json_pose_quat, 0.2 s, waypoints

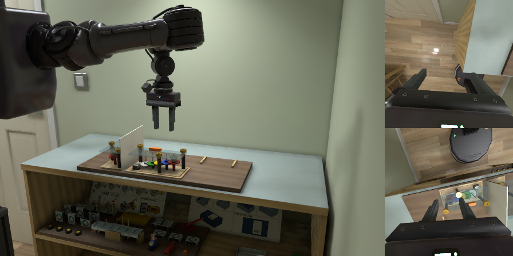R 358 -359 215, 0 0 -100, 14 99 0, 50. L 480 420 290, 0 0 -100, 0 -100 0, 110. Base. Camera -648 -799 497, 92 31 -25, 32 -95 0
{"right": {"position": [0.358, -0.359, 0.215], "rotation": [0.002, -0.068, -0.998, -0.002], "gripper": 0.050}, "left": {"position": [0.480, 0.420, 0.290], "rotation": [0.001, -1.000, 0.000, 0.001], "gripper": 0.110}, "base": [0.000, 0.000, 0.000]}

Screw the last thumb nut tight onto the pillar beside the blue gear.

{"right": {"position": [0.364, -0.351, 0.216], "rotation": [0.001, 0.035, -0.999, 0.001], "gripper": 0.034}}
